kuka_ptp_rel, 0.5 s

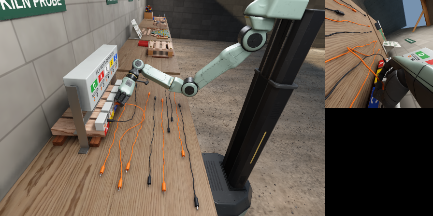R joints 10 35 77 51 -90 -98, 751 57 70, 47 17 -87, -3 98 18, 0, tips 24 47 126, 27 65 129, 8 54 76, -13 51 68. Torso joints 610. Base. Camera 536 939 622, -3 -85 -53, -100 0 6

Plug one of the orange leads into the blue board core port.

PTP_REL {A1 -0.20, A2 1.40, A3 -2.89, A4 -0.06, A5 1.05, A6 -1.01}
SET_thumb({thumb_x 0.9, thumb_y 3.8, thumb_z -2.8})
SET_index({index_x 0.8, index_y -4.2, index_z -3.0})
